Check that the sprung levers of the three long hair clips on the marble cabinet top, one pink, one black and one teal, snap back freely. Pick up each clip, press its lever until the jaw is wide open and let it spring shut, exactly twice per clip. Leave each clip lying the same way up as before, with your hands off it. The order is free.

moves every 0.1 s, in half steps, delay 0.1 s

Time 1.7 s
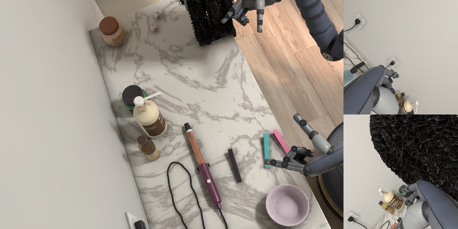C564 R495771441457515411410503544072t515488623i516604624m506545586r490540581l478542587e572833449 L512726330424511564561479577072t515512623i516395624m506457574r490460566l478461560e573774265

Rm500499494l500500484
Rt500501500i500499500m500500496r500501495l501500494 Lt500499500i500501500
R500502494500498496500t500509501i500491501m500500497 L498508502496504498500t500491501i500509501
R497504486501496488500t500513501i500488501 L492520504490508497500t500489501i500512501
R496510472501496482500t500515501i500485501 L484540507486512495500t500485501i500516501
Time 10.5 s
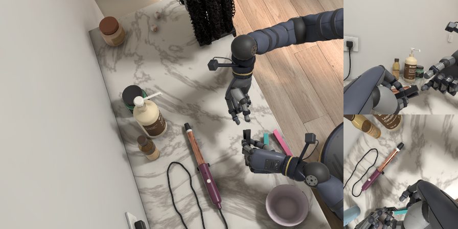C564 R489799375520538410451584524028t515517624i515576625m506544574r490540566l478539560e540809455 L491806358455556569587545520002t516466624i516444625m506455563r490458556l478458551e588809273

R514514465506508496500t500506500
R511510473504508498500t500505500i500496500
R505506486502506500500t500504500i500496500
Rt500504500i500496500
R500500500t500504500i500495500
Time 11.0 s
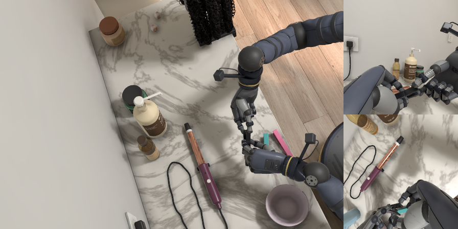C564 R491802368515540410454584530016t515526624i515570625m506544574r490540566l478539560e540810451 L491806358455556569587545520002t516466624i516444625m506455563r490458556l478458551e588809273

Rt500504500i500495500
Rt500504500i500495500
Rt500501500i500499500
Rt501516495i502484495m500500499r500500499l501500499
Rt503531487i505470487m500500497r500500497l501500497
Rt505540480i508461479
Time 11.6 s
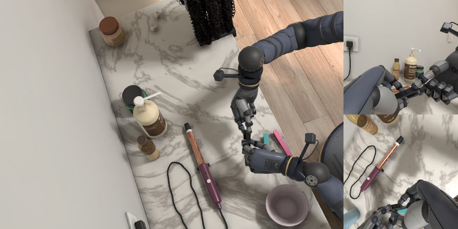C564 R491802368515541410454584530010t515530624i515566626m506544574r490540566l479539560e540810451 L491806358455556569587545520002t516466624i516444625m506455563r490458556l478458551e588809273

Ri507463480m500500497r500500497l501500497
R500500502498498498500m500500497r500500497l501500498
R498502502496498498500m500500497l500500498
R496504502494498498500m500500497r500500497l500500498 Lt500493498i501507498r500499500
R498504502t503531483m500500497l500500498
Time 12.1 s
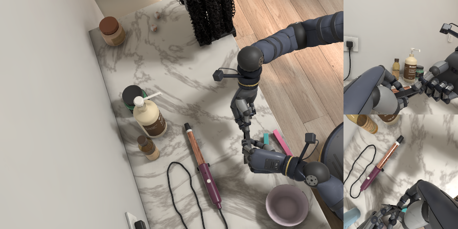C564 R491803368516539409455584529000t516539622i517556623m506544569r490540561l479539555e540811451 L491806358455556569587545520002t516466624i516444625m506455563r490458556l478458551e588809273

R500502502498498500500m500500497r500501497l500501498
hold
Rm500500497r500501498l500501498
hold
Rm500501498r500501498l500501499
hold
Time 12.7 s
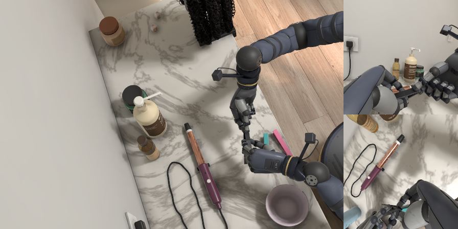C564 R491803368517538409455585526000t516539622i517556623m507544564r490541557l478541552e541811451 L491806358455557569587545520002t516467624i516444625m506455563r490457556l478458551e588809273

Rt502524489i504476488
R502496500502502502500t500509497i501491497r500500501
R504494498506504502500t500499500i500501500m500499501r500499501l500499500
R504494498t500499500i500501500
Rt501501498i501498498
R500500500t501503498i501496498 Lt501494499i501506498
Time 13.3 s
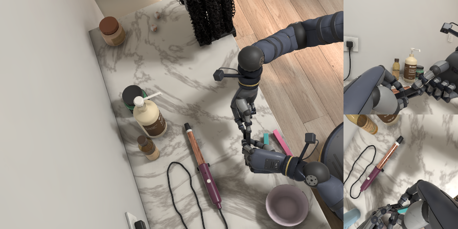C564 R491802368515540410454584530010t516530624i516566625m507544564r490541557l478541551e540810451 L491806358455556569587545520002t516466624i516444625m506455563r490457556l478458551e588809273

Rt500495499i500503499m500499504r500500502l501499503 Lt500496499i500505498m500500502r500501501l501501501
Rt499494500i499505500m500500506r500501505 Lm500500503r500501502l501501502
Rt499493501i499507501m500499507r500500505l501499506 Lt500495499r500501502
Rt499496501i499503501m500500507r500499507l500500506 Li501504499m500501502r500500502
Rt500507500i500494500m500500504r500499504l500500504
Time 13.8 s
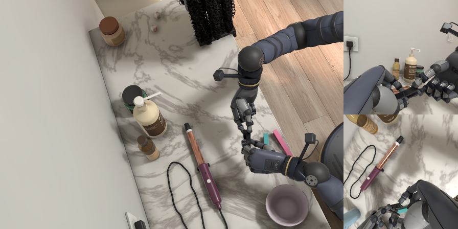C564 R491802368516540410454584529018t515524623i515570625m507543569r490541561l479539555e540810451 L491806358455556569587545520003t516467624i516444625m506455565r490458558l479459553e588809273

Rt500501500i500498500m500501503r500500503l500500502
Rt501509499i501492499m500501500r499500500
Rt500497501i500502501m500500501r500500501
hold
Rt499495501
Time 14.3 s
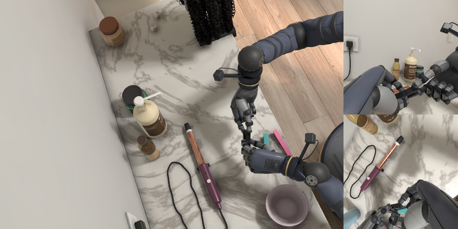C564 R491802368516540410454584529012t515528624i516567625m507544574r490540566l479539559e540810451 L491806358455556569587545520002t516466624i516443626m506456566r490458559l479459553e588809273

hold
Rt500499500
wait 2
Rt500506500i500493500
hold
Rt500506500i500493500
Rt500502499i500496499
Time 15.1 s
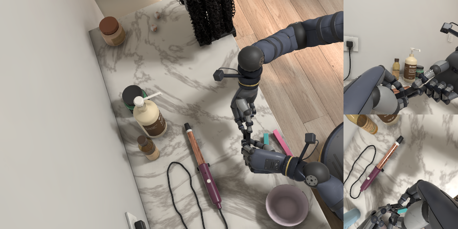C564 R491802368516540410454584529012t515527625i515566626m507543574r491540566l479539559e540810451 L491806358455556569587545520002t516466624i516443626m506456566r490458559l479459553e588809273

Rt502517495i503481494m500500498r499500498l500500499
Rt503532487i506467485m500500497r500500497l501500497
Rt505542479i508459476m500500497
Rt505538481i508462478m500500497r500500497
R500500500m500500497r500500497l501500498
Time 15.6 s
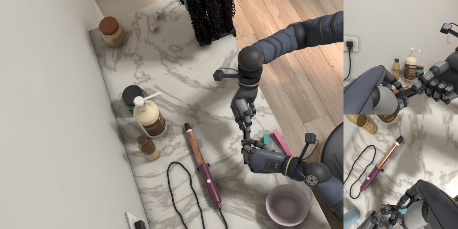C564 R491802368516540410454584530000t516537622i517556624m507543572r490540564l479539557e540810451 L491806358455556569587545520002t516466624i516443626m506456566r490458559l479459553e588809273

R498502500498500500500m500500497l500500498 Li500506499l500500501
R498504502496498498500m500500497r500500497l500500498 Lm500500501
R498504502494496498500m500500497r500500497l500500498
Lt500494498i501506497
Rm500500497r500501497l500501498 Lt500492498i501507497m500499499r500500499l501500499
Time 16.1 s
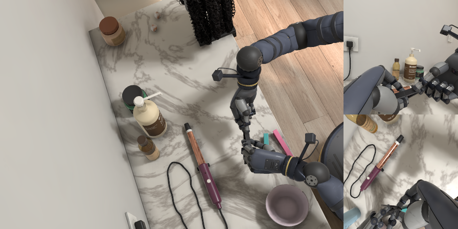C564 R491803368517538409455585527000t516538622i516556624m507543567r491540560l479539554e540811451 L491806358455556569587545520002t516467624i516443626m506456567r490458559l478459554e588809273

Li501507497m500499498r500500498
Lt501492498m500500497l500500498
Rm500501498r499501499l500501499 Lm500500498
hold
hold
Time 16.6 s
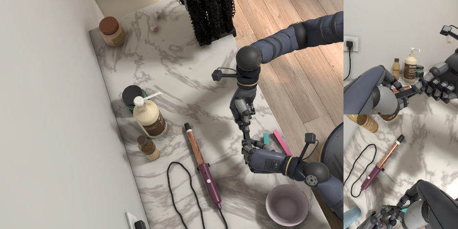C564 R491803368517537409455585526000t516538622i516556624m507544564r490541557l478541552e541811451 L491806358455557569587545520002t516467624i516444625m506456564r490458557l478459552e588809273

R502496500504502502500t502517493i504482492
R504492498506504502500t500499500i500499500m500499501r501500500
Rt500498500i498501500
Rt499500499i491501499 Lt501490497i501508498m500500499r500499499l500499499
R502500498500500500500t500504498i497496497 Lt500491497i501507498
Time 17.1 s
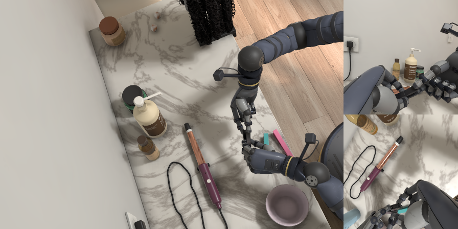C564 R491802368515540410454584530010t515529624i518565626m507544564r491541557l478541551e540810451 L491806358455556569587545520002t516467624i516444625m506455564r490458557l478459552e588809273

Rt501497499i499501498m500500503r499499502l500499502 Lt500495498i501504499l501500500
R500500500t500495500i499504499m500500506l501497503 Lm500500501r500501501l501501502
Rt500494501i499505500m499500506r499499506l500499505 Lm500500502r500501502
Rt500496501i499505501m499500506r500500504 Lt500495499m500501503
R500498506t500499501i500501501m500500502r500500503l500500502
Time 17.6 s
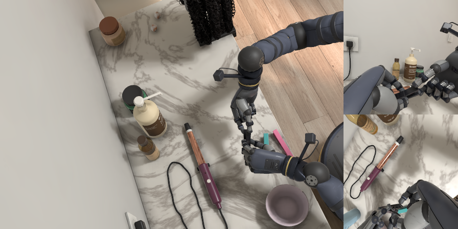C564 R491802368515540410454584530017t515524624i515570625m506543570r490540561l478539555e540810451 L491806358455556569587545520002t516467624i516443626m506455565r490458558l479459553e588809273

R496488530500496502500m500500502r500500502l501500502
R489476553498492502500m500500502r500500502 L500500500
R483476557496490502500r500500502 L494504498
R483480547496492502500m500501502r500500502l500500502 L486512495498500498500
R487490527498496502500r500500502 L475520489491498486500
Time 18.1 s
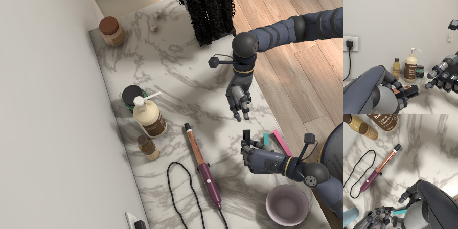C564 R489798378520539410452584526018t515524624i515570625m506543573r490540564l479539558e540808456 L491807358455557569587545520002t515467624i516443626m506456567r490458558l479459553e588809273

L465526486485496475500
L461530486480494471500t501494498r500500501l500500501
L461534486478494471500i500505498
L463540488478496469500t501493498i501506498e451444515
L467544490480496469500t501492498i501508497m500499499r500500499l500500499e455450521
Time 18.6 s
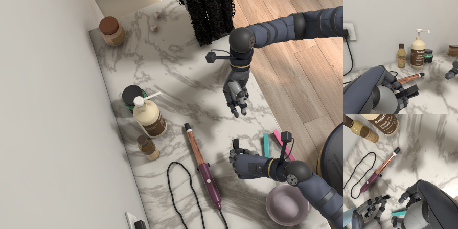C564 R488797380520539410451583525018t515524624i515570625m506544574r490540566l479539559e540807458 L481816354468575558595527518002t516466624i516443625m506456567r490458559l478459554e578798273

L478548493480494469500t501491497i501509497m500499498r500499498l500499498e460462528
L486548499480494471500t501490497i501510497m500500497r500499497
L492540500480496473500t501489497i502511497m500500497l500499498
L496532500485496479500t501491498i502509497
L500524500491498486500t501490497i502510496m500499499
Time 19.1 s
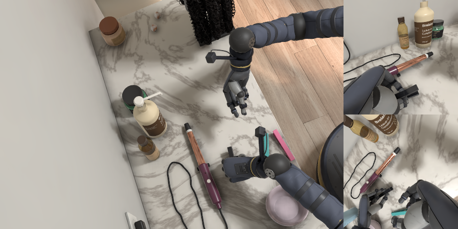C564 R488797380520539410451583525018t515524624i515570625m506544574r490540566l479539559e540807458 L477828352489590542598503519002t516466624i516444626m507456563r490457557l478458551e567789281

L500516500t501493498i501506498
L500508500t501495499i500503499m500500501l501500501
Lm500501502r500501502l501501502
Li500505499m500501503
R500500500
Rt500496500i500504500 Lt500496499i500505499m500500501
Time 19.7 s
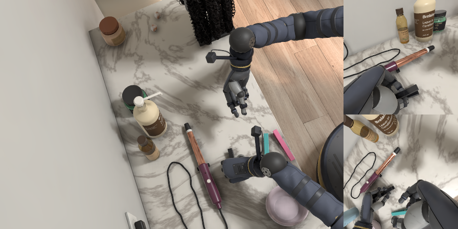C564 R488797380520539410451583525018t515524624i515570625m506544574r490540566l479539559e540807458 L478831352492591540598500520002t516466624i516443626m507456565r490458558l479459553e566788283

Rt500493500i500506500 L500502500502498502500t500499499i500501499m500500499
Rt500494500 L500502500504498502500t500501500i500499500r500500499l500500499
L500502500506500502500t500502500i500497500
L500502498508500502500t500503500i500496500
L502502498508500502500t501505500i500495500
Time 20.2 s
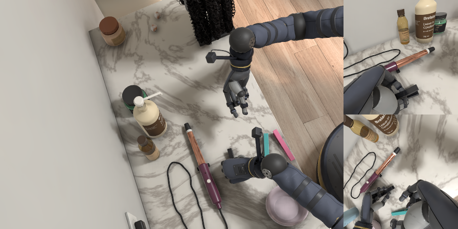C564 R488797380520539410451583525027t515518624i515576625m506544574r490540566l479539559e540807458 L477831352490590543598501520004t515468624i516441626m507456565r490458558l478459552e567789283

L502498500506500502500t500513500i499486499m500500502r500501504l500500503
R502500502500498500500 L500482500t499514500i499485499m500500504l500501503
L502462500502500500500t499508500i499489499
R506502504 L514438503502496500500t499500500i500498500m500500506r500500502l501502503e497472484
R510504505500498500500 L535428510502492500500t500497500m500500505r500500502l501501503e501472478
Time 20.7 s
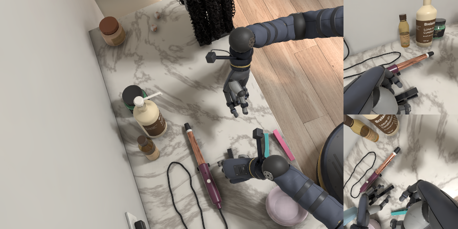C564 R488797381521539410451583524027t515518624i515576625m506544574r490540566l479539559e540807458 L478826352490588547598500521025t515481624i515426625m507456569r490459561l478460555e568789281

R510502507 L565452516502488500500i500503500m500500505l501501503e511494477
R508502508498498500500 L591488523502486500500i500502500r500500502e523518477
R508502508 L602508526502486502500r500500502l500500502e525530483
R510504505500498500500 L604510528502486502500e522534493
R510504505 L602512528502484500500r500500502e518534499
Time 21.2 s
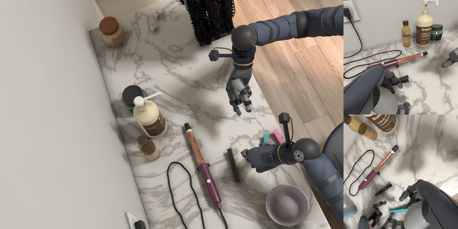C564 R490798383522538410450584523027t515518624i515576625m506544574r490540566l479539559e542808460 L499818358483587547595501532021t515478624i515429625m507456574r491459565l479461559e571789275

R508502506500498500500 L598510527504484500500e514532507
R506502506 L577508522502486500500e509528510
R504502504500498498500 L553506515502490500500e505520512
L527506509
R500500500 L508502504500498498500
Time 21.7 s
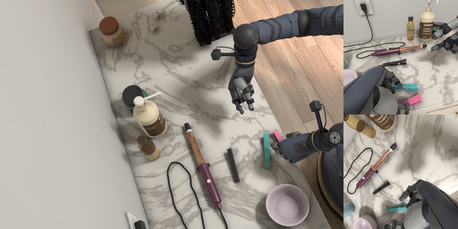C564 R492799384524538411451584522027t515518624i515576625m506544574r490540566l479539559e544808461 L518820364476585546590501544021t515478624i515429625m507456574r491459566l479461559e575797276

hold
L500500500
L500504500
L498518504
L496532508500502500500
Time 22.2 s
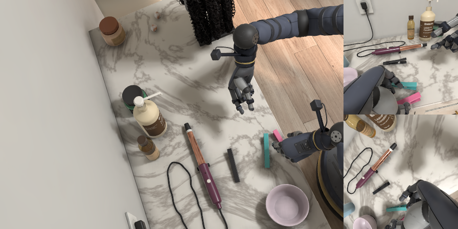C564 R492799384524538411451584522027t515518624i515576625m506544574r490540566l479539559e544808461 L519821364477586546590500544021t515478624i515429625m507456574r491459566l479461559e575798277

L497538510
L497538510
L496532508500500498500
L498522506
hold
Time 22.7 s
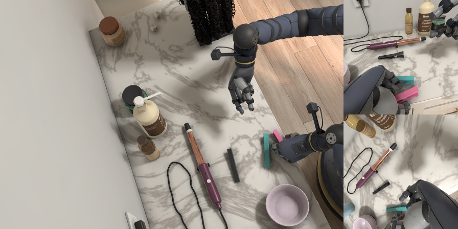C564 R492799384524538411451584522027t515518624i515576625m506544574r490540566l479539559e544808461 L517830366478586546590500544021t515478624i515429625m507456574r491459566l479461559e576802279

L500502500
L500500500
hold
Lt500497500i500503500
Lt500496500i500504500
hold
Lt500496500i500504500
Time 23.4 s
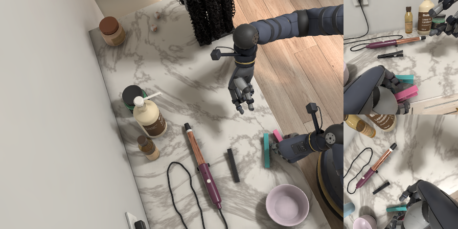C564 R492799384524538411451584522027t515518624i515576625m506544574r490540566l479539559e544808461 L518831366478586546590500544016t515475624i515432625m507456574r491459566l479461559e577803279

Li500504500
Lt500497500i500504500
Lt500497500i500504500
Lt500497500i500504500
Lt500496500i500504500
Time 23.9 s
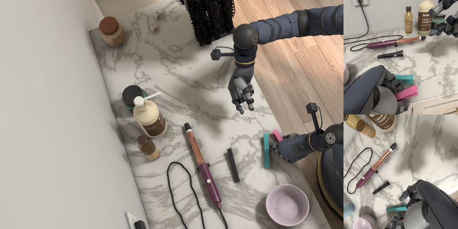C564 R492799384524538411451584522027t515518624i515576625m506544574r490540566l479539559e544808461 L518831367478586546590500544009t515471624i515437625m507456574r491459566l479461559e577803279

Li501504500
Lt500496500i501504500
Lt499496500i500504500
Lt499500500i500501500
Lt500497499i500504499m500500499r499500499
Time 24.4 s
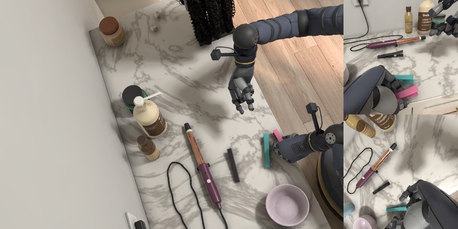C564 R492799384524538411451584522027t515518624i515576625m506544574r490540566l479539559e544808461 L518831367478586546590500544003t515467624i516441626m507456574r491459566l479461559e577803279

L500498500t501495498i501506498m500500497r499500497l500500498
L500488500500500502500t501492498i501507498l501500497e494488496
L500474500500502504500m500500497r500500497
L500454498505508514500m500500497r500500497l501499497
L498440496507512526500t501496499i501505498m500500497
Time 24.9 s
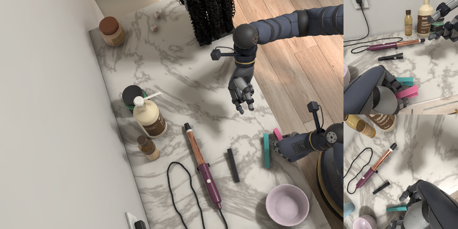C564 R492799384524538411451584522027t515518624i515576625m506544574r490540566l479539559e544808461 L517827367476585547591502542002t515466624i516443625m507456571r490459563l479461557e576801279

L488438493510514530500m500500497r500500497
L473442491510516531500m500500497r500499498l500499499e514484465
L457454488510516531500l500499499e516486467
R500500498 L447466487510516531500e519494473
R503504490 L441474485510514531500t501494499e519502481
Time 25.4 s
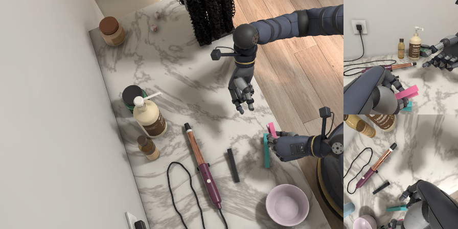C564 R492799384524538411451584522027t515518624i515576625m506544574r490540566l479539559e544808461 L510812365462572558592525531002t515467624i516443625m507456567r490459560l479459554e579797271

R507508482500500502500 L441480485510514531500t501492498i501506498m500500499r500499499l500500499e517508487
R509508477 L451488487510512528500t501491498i501507498m500500498r500499498l500499498
R507508478 L467494490507510522500t500491497i501509497m500500497r500499497
R503506486 L486498495505506514500t501490497i502510497l500499498
Lt500494498i501507498m500499498
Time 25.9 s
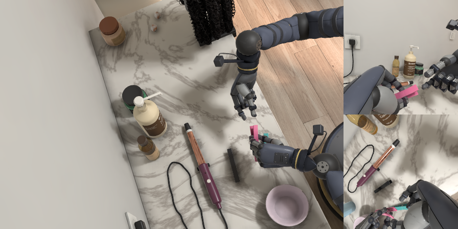C564 R494801379524538411450584522027t515518624i515576625m506544574r490540566l479539559e544810459 L497808362453557567587544523001t515465624i516443625m507456564r490458557l478458552e584800268

R502500500 Lt501496499i501504499m499500500l501500500
Lm500500502r500500501l501501501
R502500498t500505500i500496500 Lr500501502l501501502
R507506484500504500500t500506500i500495500 Lm500500502
R512514467500510500500t500506500i500495500
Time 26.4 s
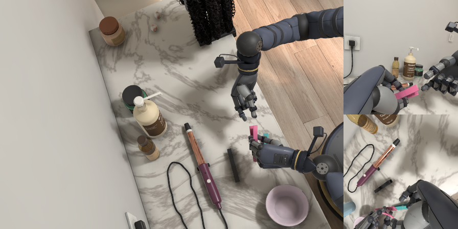C564 R494801378523538411450584522024t515520624i515574625m506544574r490540566l479539559e544810459 L497808362453556568586545523002t516466624i516442625m507455565r490458558l479459553e585801268

R514514465502512500500t500505500i500495500
R513510473502512500500t500504500i500495500
R507506486t500504500i500495500
Rt500504500i500495500
Rt500505500i500495500
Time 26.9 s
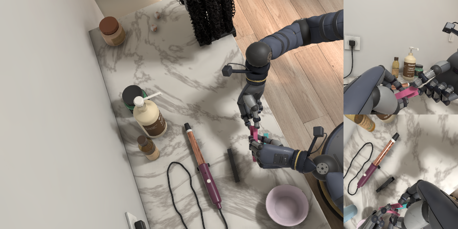C564 R497804371516539409452583527014t515527625i515567626m506544574r490540566l479539559e545813456 L497808362453556568586545523002t516466624i516442625m506455566r490458559l479459553e585801268

Rt500505500i500499500
R500500500t501514496i502484495m500500499r500500499l500500499
Rt503529488i505469487m500500497r500500497l501500497
Rt505539479i508459477
Rt505537481i508462479m500500497r500500497
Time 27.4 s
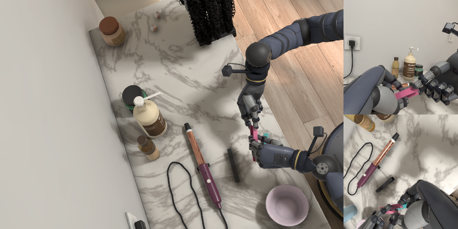C564 R497804372516539409452583527003t516534623i516561625m506544572r490540564l479539558e545813456 L497807362453556568586545523002t516466624i517442625m506455566r490458559l479459553e585801268

Rt504533483i506467481m500500497r500500497l501500497 Li500505499m500500501r500500501l500500501
Rm500500497 Lt500494498i500506498r499500500
R500500500498500498500m500500497r500500497 Lt500496499i500505499
R498502502496498498500m500500497r500500497l500500498
R496504502494498500500 Lt500495499
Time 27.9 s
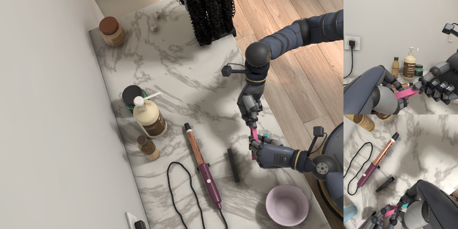C564 R497804372517538409453584527000t516539622i516556623m507544568r490540560l479539554e545813456 L497807362453556568586545523002t516466624i516443626m506455567r490459559l478459554e585801268

R498504502494498500500m500500497r500501498l500501498
Lt500494498i501505498
Rm500500497r500501498 Lt500493498i501507497m500500499l500500499
R500500500 Lt500492497m500500498r500499498
Rm500501498r499501499l500501499 Lt500492498l500499498
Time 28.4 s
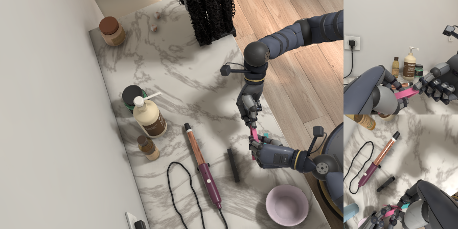C564 R496805372518535408453585523000t516538622i517556623m507544564r491541557l479540552e546814456 L497808362453556568586545523002t516466624i516443625m506455566r489459559l478459553e585801268

Lm500500498
hold
Rt503524489i505476487r500501500l500501500
R502496500504502500500t501509497i502491497l501500500
R504494498508504502500t500499500i500501500r500499500l500499500
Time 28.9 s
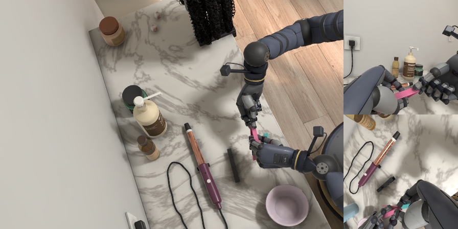C564 R496805372518536408453585524000t516538622i516556623m507545563r490542556l478541551e546814456 L497808362453556568586545523002t516466624i516444625m507455564r490458557l478458552e585801268

R504494498t500498500i500501500r500499500l500499500
Rt501502498i500497498 Lt501495499i501504499
Rt501503498i501496498 Lm500500501r500500501l501501501
Rt500496499i500503499m500499505r500499504l501499503 Lm500501502
Rt500494500i500505500m500499506
